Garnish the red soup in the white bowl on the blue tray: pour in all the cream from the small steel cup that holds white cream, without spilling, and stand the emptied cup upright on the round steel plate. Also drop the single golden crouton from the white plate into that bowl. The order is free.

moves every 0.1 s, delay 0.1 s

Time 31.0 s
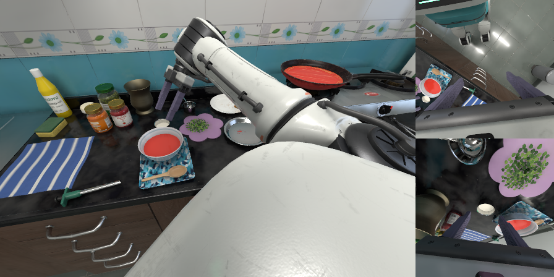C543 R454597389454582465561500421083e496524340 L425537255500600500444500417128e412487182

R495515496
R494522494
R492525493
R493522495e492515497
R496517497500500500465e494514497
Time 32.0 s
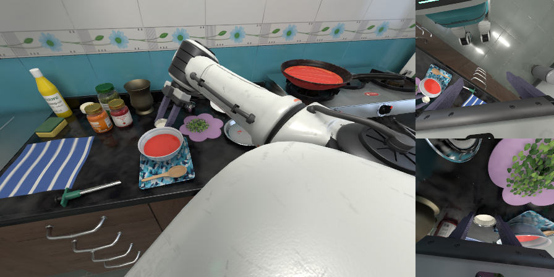C543 R450610386454582465561500421063e492533339 L425537255500600500444500417128e412487182

hold
hold
R500493500500499500500
R500484499500497500500
R501474499500495500500
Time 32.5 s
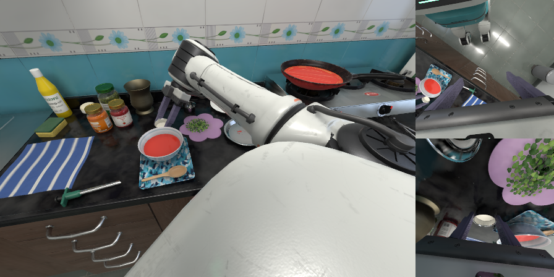C543 R450609386455582465561500421063e492532339 L425537254500600500443500417128e412487182

R501467498500493500500
R502464495500490500500
R502468490500488500500
R504477487500486500500
R504486484499484500500
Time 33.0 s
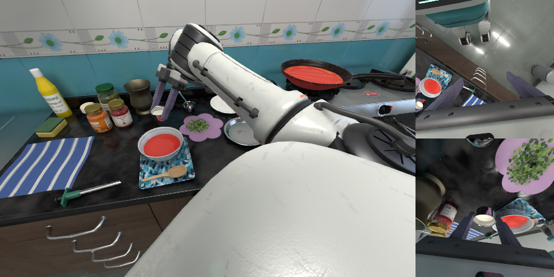C543 R451593384461582459573500431063e493526339 L425537255500600500443500417128e412487182

R504494483499483500500
R504499482500483500500
R504500481500483500500
R504500482501483500500
R505501483503484500500
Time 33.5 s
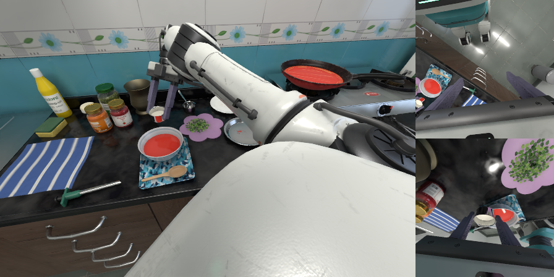C543 R453589374476582448591500458063e492526338 L425537255500600500443500417128e412487182

R505501483504484500500
R504501484506484500500
R504501485507485500500
R504501485507485501500
R504501485507485502500
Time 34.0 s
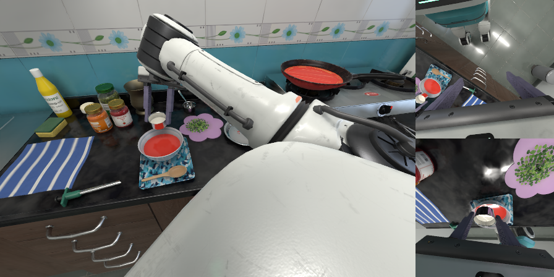C543 R455590366491587451599503487063e481521327 L425537255500600500443500417128e412487182

R503500487506487502500
R503500489505488502500
R502501492504491502500
R501501495503494501500
R500500497
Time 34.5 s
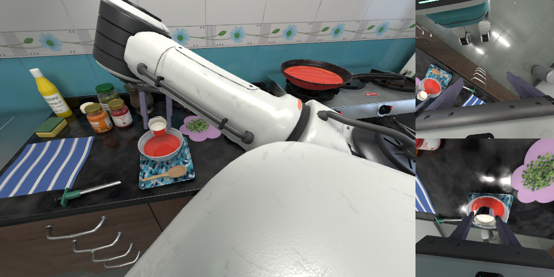C543 R457590359497591460599508511063e473516314 L425537255500600500443500417128e412487183

hold
hold
hold
hold
hold
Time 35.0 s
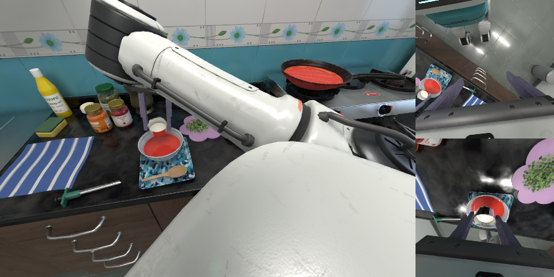C543 R457590358498592460599508513063e473515312 L425537255500600500443500418128e412487182

hold
hold
hold
hold
hold
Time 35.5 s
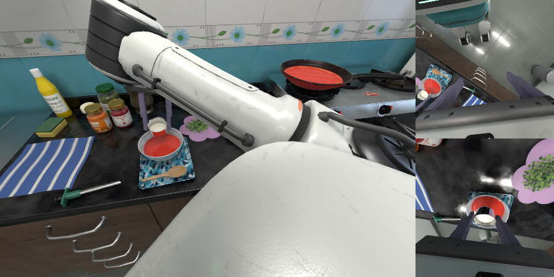C543 R457590358498592460599508513063e473515312 L425537254500600500443500417128e412487182

hold
hold
hold
hold
Re501497500
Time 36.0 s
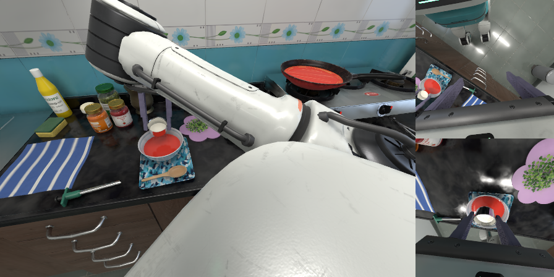C543 R457590358498592460599508513063e473515312 L425537254500600500444500417128e412487182

Re505490502
Re508486504
Re509486505
Re510485505
R500499500502499501500
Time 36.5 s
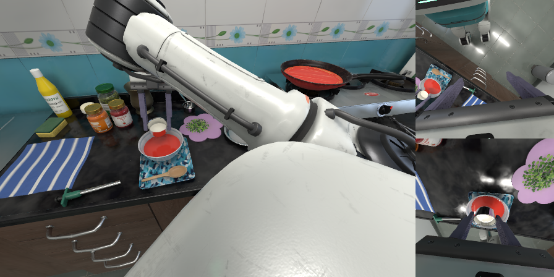C543 R457590358498592460599508513063e475511314 L425537254500600500443500418128e412487182

R499500501504497502500e502490496
R497500502506495503500
R497500503509493505500
R496500503511492507500
R495500503512491508500
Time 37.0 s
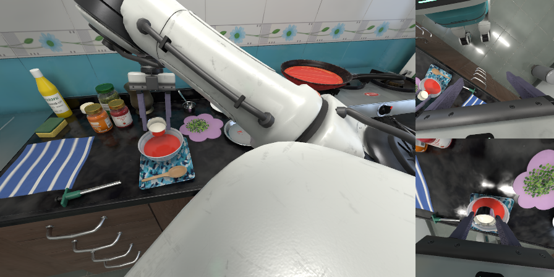C543 R456591359496595469597511521063e477504310 L425537254500600500444500417128e412487182

R495500502513490508500
R496500502512490509500
R496499501511491509500
R496500500510492509500e506484486 L500500500
R497500499509492508500e509483490
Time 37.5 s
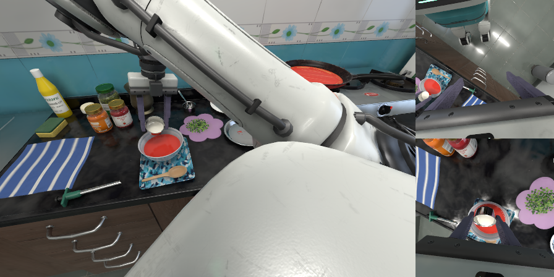C543 R454591360483598489589520542063e476497298 L425537255500600500443500417128e412487182

R499499499508492508500
R499499499508492509500e514482496
R498500498508492509500
R499500497507493509500
R499500497507493509500
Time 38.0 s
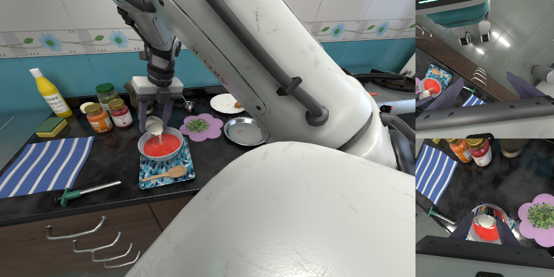C543 R453591360467595501577526558063e482487295 L425537254500600500444500417128e412487182

R499499498507492509500
R500500498506492509500
R500500497506492510500e515491513
R500500497506492511500e512494512
R500501497506492510500
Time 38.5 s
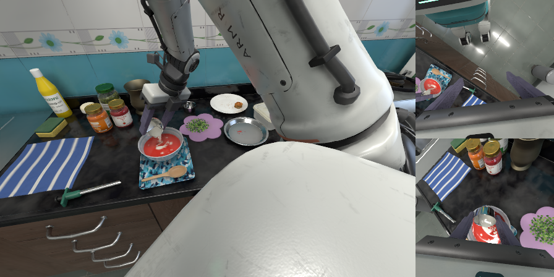C543 R452591358450586507563530572063e490481299 L425537254500600500443500418128e412487182

R501501498505492510500e507501514
R501500498505492511500e500505513
R501501497505492511500e497509513
R501501497505493511500e496512514
R501501498504492511500e495514516
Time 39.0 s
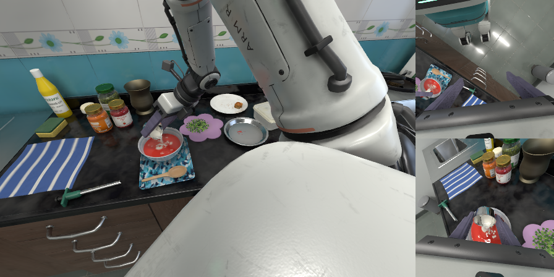C543 R453591357433574506544533583062e493482306 L425537254500600500443500418128e412487182

R502500498504492511500e494516518
R502500498504492511500e495517519
R502499497503493511500e496519520
R501499497502492511500e496521520
R501499498502492512500e496524520
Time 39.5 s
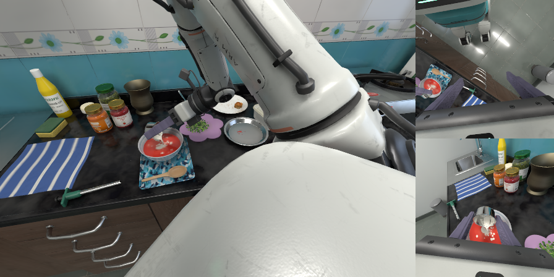C543 R454591355418558500525534591062e490491316 L425537254500600500443500418128e412487182

R502499498502492512500
R503498498502493512500e507519523
R503498498502493512500
R502499498501494510500
R502499499501495507500
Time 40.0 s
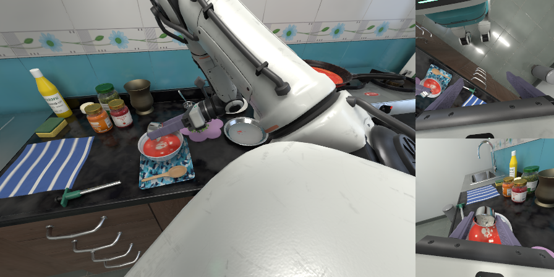C543 R455590354408538489503534594062e491502328 L425537254500600500443500417128e412487182

R501499499501497504500
R500500500500499502500
R500500500
hold
hold
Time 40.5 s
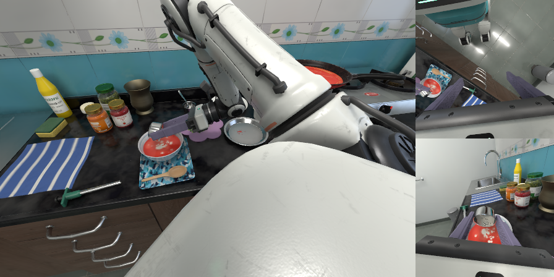C543 R455590354406531485496533594062e494506332 L425537254500600500443500417128e412487182

hold
hold
hold
hold
R500499500499499497500
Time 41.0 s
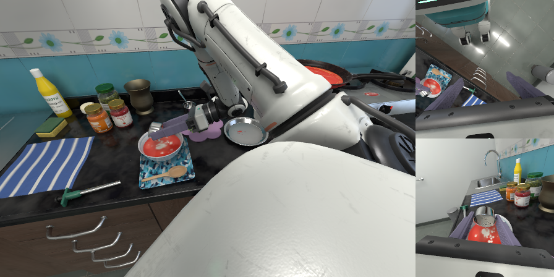C543 R455590354406531485496533594062e494506332 L425537254500600500443500417128e412487182

R500499500498498494500
R500498499498497489500
R501497499498497485500
R501497500499496483500
R503498501501495482500
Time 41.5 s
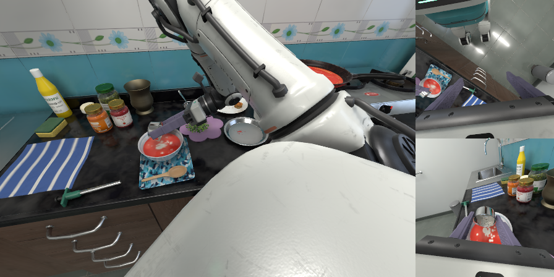C543 R456589354413545480498536593062e490501325 L425537254500600500443500418128e412487182

R508498502502495482500
R515498504502495482500
R525499508501495482500
R534501511501496482500
R541502513502496482500
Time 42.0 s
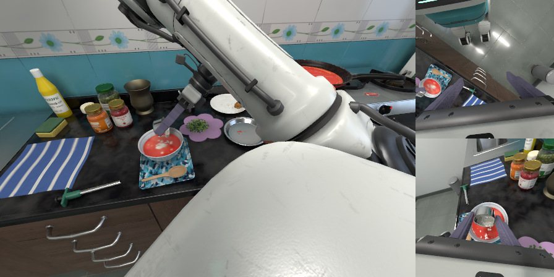C543 R463588356436572475501534594062e483498315 L425537254500600500443500417128e412487183

R544502514502496482500
R545501514502495482500
R545501515503495482500
R545502515503495482500
R545502515504495482500
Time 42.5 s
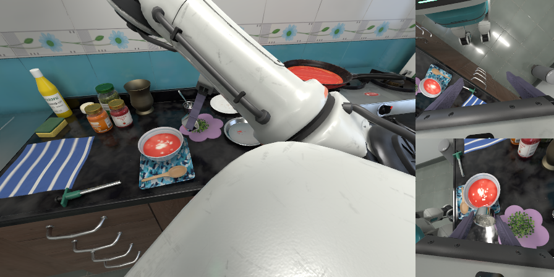C543 R486589364466590474504529596062e482501316 L425537254500600500443500418128e412487182

R546501515504495482500
R545501515504496482500
R545502515505496482500
R545501515505495482500
R545500515505495482500
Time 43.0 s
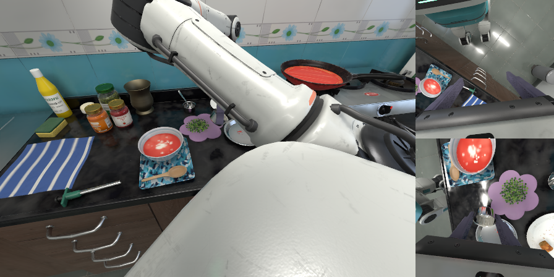C543 R512589372500598480504520598062e480508319 L425537254500600500443500417128e412487182

R545501515505496482500
R541504514506495482500
R536508513506495482500
R528515510506495482500
R519523507506495483500
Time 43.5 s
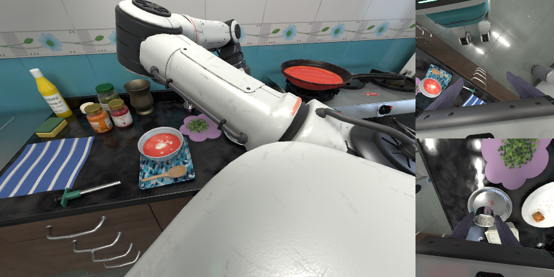C543 R535591380534594492500509600062e477518320 L425537254500600500443500417128e412487182

R509530503506496485500
R503533500505497488500
R500529500503498493500
R499522500501499497525
R500512500
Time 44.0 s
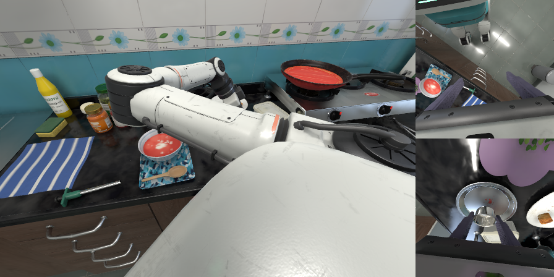C543 R540606382557582503495500600062e470536314 L425537254500600500443500417128e412487182

R500504500
hold
hold
hold
hold
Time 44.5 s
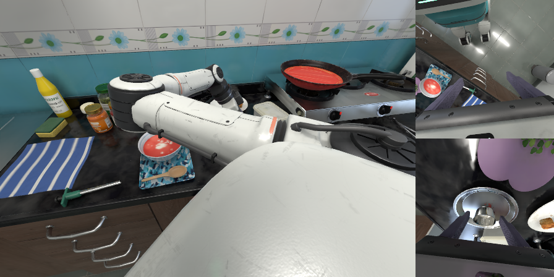C543 R540610382557582503494500600087e470538314 L425537254500600500443500418128e412487182

hold
R500492500500498500500
R500482501500496500500
R500471505500493500500
R500467511500491500493
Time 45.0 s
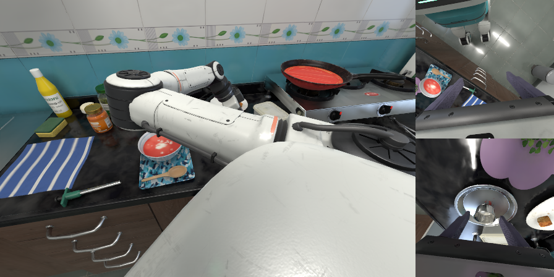C543 R540606383557582505491500600087e469536313 L425537254500600500443500417128e412487182

R498475522500489501500
R498487534499487502485
R498497546499485502500
R498503552500483502491
R497505554500482503500
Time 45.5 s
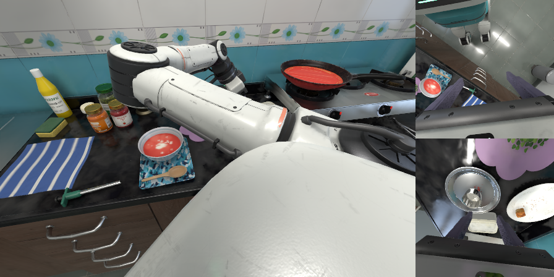C543 R539595398553583517469501595072e473528318 L425537254500600500443500417128e412487182

R496505555499483503492
R497505553499484503500
R497505548500484502497
R497503536500488502500
R498502523500492502500
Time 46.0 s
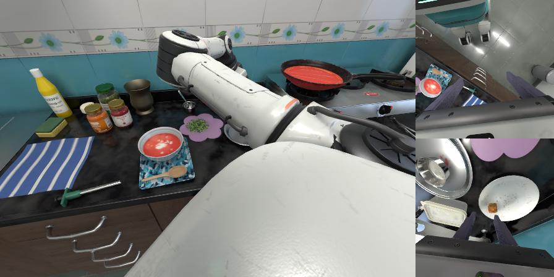C543 R538598426542586529441501581054e488527335 L425537254500600500443500418128e411487182

R499502512
R499501505
R499500501
hold
hold
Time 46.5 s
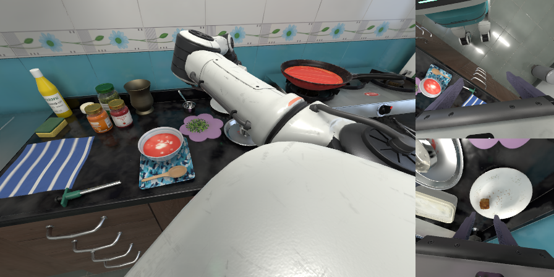C543 R537598433538587532436500577054e493528339 L425537254500600500443500417128e412487182

R500500500
R500501500500499500497
R499508499500499500496
R499516498
R499522498
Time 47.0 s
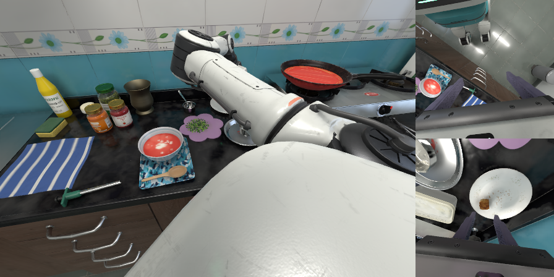C543 R537599432537587533435500576054e492528339 L425537254500600500443500417128e412487182

R499523499
R497518502
R496512503
R497506502
hold
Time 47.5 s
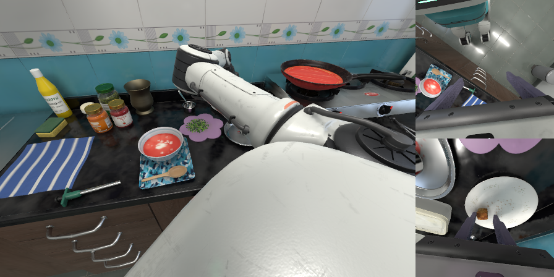C543 R535610433538587533435500576050e492534339 L425537254500600500443500418128e412487182

hold
R500500501500500500497
R500500501500500500496
hold
hold
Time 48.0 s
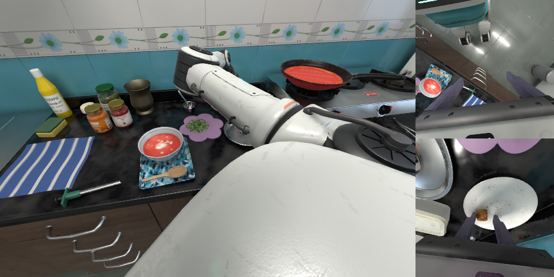C543 R535610433538587532435500576050e493535340 L425537254500600500443500417128e412487182

R500500500500500500497
hold
R500500500500500500497
hold
R500500500500500500497
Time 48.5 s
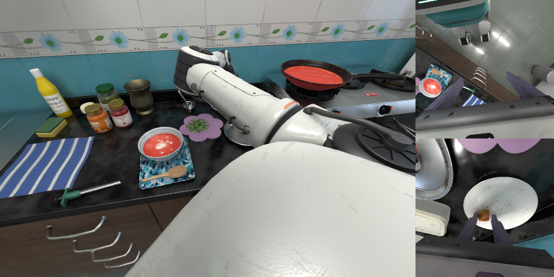C543 R535610433538587532435500576040e493535340 L425537254500600500443500417128e412487182

hold
R500500500500500500497
hold
R500500500500500500497
hold
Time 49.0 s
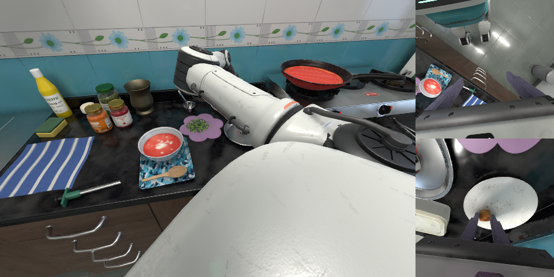C543 R535610433538587532435500576034e493535340 L425537254500600500443500417128e412487182

hold
R500500500500500500497
hold
hold
R500491500500502500500
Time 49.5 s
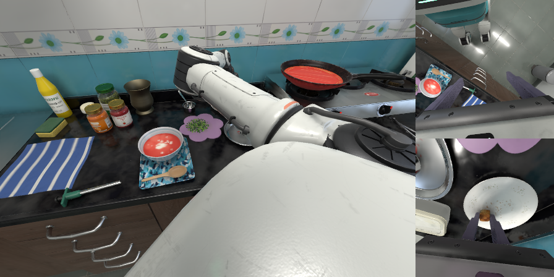C543 R535610433538587532435500576031e493535340 L425537254500600500443500418128e412487182

R500481499500504500500
R499469498500507500500
R497460495500510500500
R490461487500513500500
R482468479500515499500
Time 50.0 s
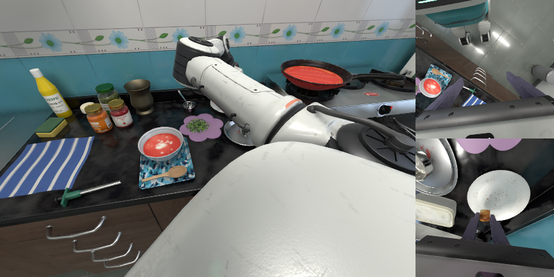C543 R535597432541587528443500582031e493530339 L425537254500600500443500417128e412487182

R473481471500516499500
R467493464499516500500
R465499461499516500500
R464500461500516500500
R463501461500516500500
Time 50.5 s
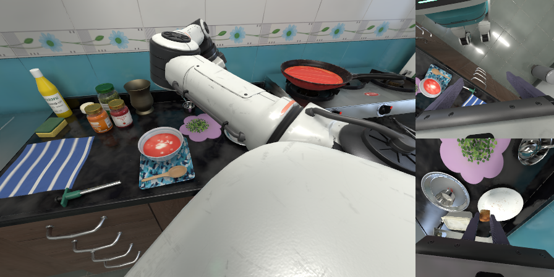C543 R520588415547587515470500595031e482527330 L425537254500600500443500417128e412487182

R463501461499516500500
R463501461499516500500
R463500461499516500500
R463500460499516500500
R463500461499516500500
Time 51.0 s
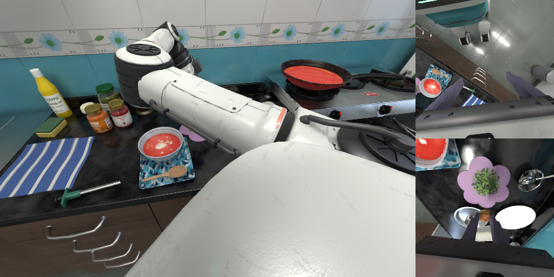C543 R499588393550587501500499600031e473529318 L425537254500600500443500417128e412487182

R462500461499516501500
R462500461500516501500
R462500461500516500500
R462500461499516500500
R463501462499516500500e497491491
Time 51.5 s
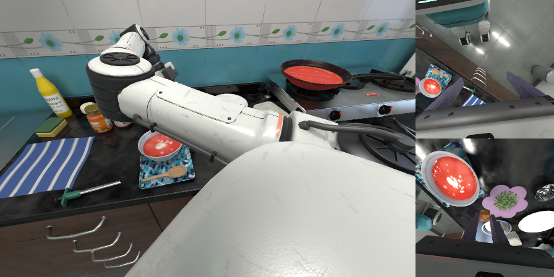C543 R478588372548587486530499596031e468530309 L425537254500600500443500417128e412487182

R464502464500516500500e499484492
R470509470500514501500e500487495
R479516478500511501500e500493499
R488519489500507500500e502497503
R495518497500504500500e502502505
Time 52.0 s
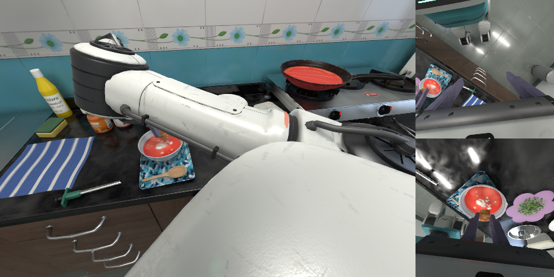C543 R462592354542587473554500584031e467525305 L425537254500600500443500417128e412487182

R499511500e501503503
R500505500e500502500
Re500500499
hold
hold
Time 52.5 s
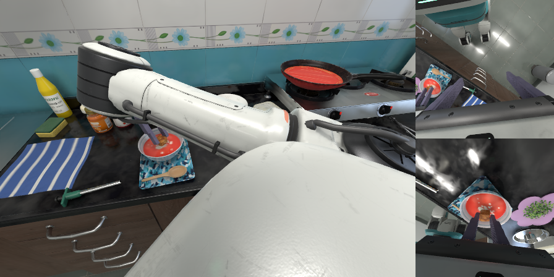C543 R460597353541587472557499582031e467526307 L425537254500600500444500417128e412487182

hold
R500500500500500500527
hold
hold
hold
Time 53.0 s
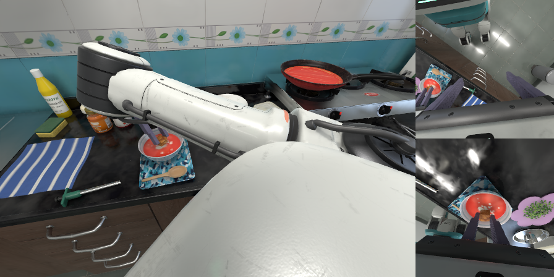C543 R460597353541587472557500582031e467526307 L425537254500600500443500418128e412487182

hold
hold
hold
Re502494503
Re505488504
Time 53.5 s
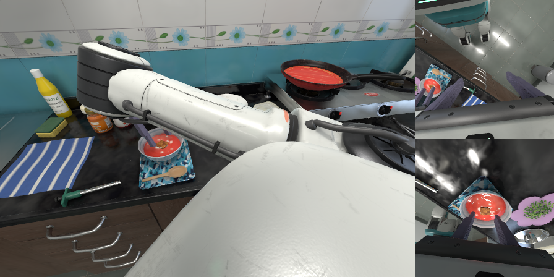C543 R460597353541587472557500582058e467526307 L425537254500600500443500417128e412487182

R500499500e505488506
Re505489506
R500493500
R500484500
R502471499
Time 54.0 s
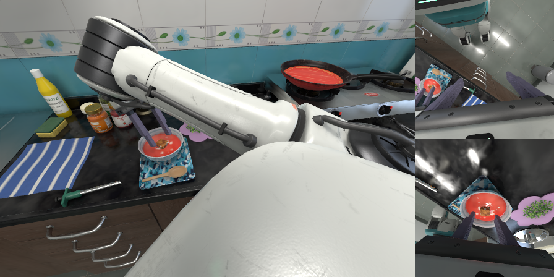C543 R460596353541587472557500582058e470520309 L425537254500600500443500418128e412487182

R504459496
R510455490
R516458484e506466479
R516467484e508469481
R513478487499500500500e507477485
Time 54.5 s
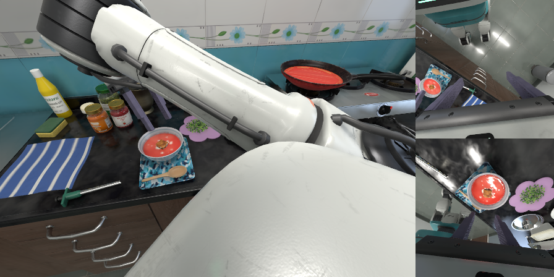C543 R465576349541587472557500582058e472506302 L425537254500600500444500417128e412487182

R508490492e504487492
R503497497
hold
hold
hold
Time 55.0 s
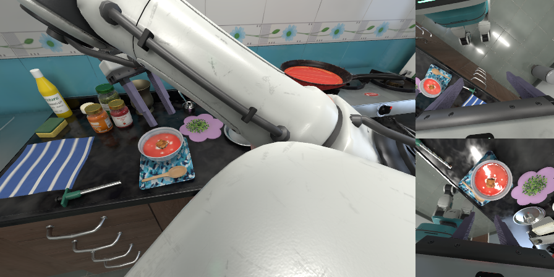C543 R468570345541587471557500582058e474500297 L425537254500600500443500418128e411487182

hold
hold
hold
hold
hold
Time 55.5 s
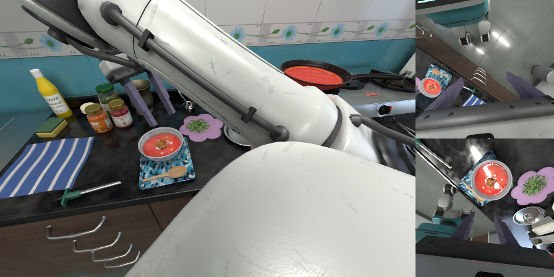C543 R468570345541587471557500582058e474500298 L425537254500600500443500417128e411487182

hold
hold
hold
hold
hold
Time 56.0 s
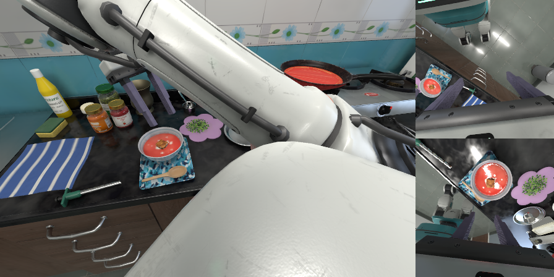C543 R468570345541587471557500582058e474500298 L425537254500600500443500417128e411487182

hold
hold
hold
hold
hold
